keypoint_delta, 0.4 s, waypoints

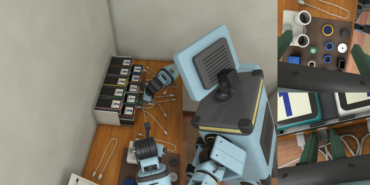R -40 1088 789, -50 86 7, 14 0 99, 22. L 15 847 355, 9 91 40, 97 0 -24, 110. Base. Camera 1125, -4 78 62, 100 5 0

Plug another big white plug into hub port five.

R515484501499500501499500501 L500500500 B499499500
